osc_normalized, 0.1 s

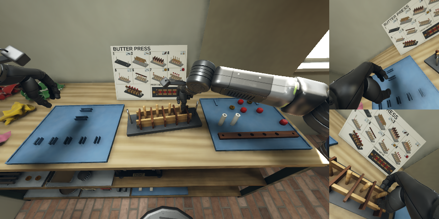R 565 -21 112, -4 2 -100, 98 19 -4, 28, tips 15 25 125, 24 68 125, 7 68 125, -10 41 64, -22 39 59. L 418 415 238, 0 0 -100, -97 -26 0, 26, tips 15 -26 124, 24 -67 126, 7 -68 125, -10 -40 66, -21 -39 60. Base. Head 6 37. Camera 154 11 497, 69 8 -72, 10 -100 -1

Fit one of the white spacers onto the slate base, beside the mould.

[0.000, -0.004, 0.067, 0.000, 0.000, 0.000, 0.42, 0.000, 0.000, 0.000, 0.000, 0.000, 0.000, 0.000, 0.000, 0.000, 0.000, 0.000, 0.000, 0.000, 0.000, 0.000, 0.000, 0.000, 0.000, 0.000, 0.000, 0.000, 0.45, 0.000, 0.000, 0.000, 0.000, 0.000, 0.000, 0.000, 0.000, 0.000, 0.000, 0.000, 0.000, 0.000, 0.000, 0.000, 0.000, 0.000, 0.000, 0.000, 0.000]
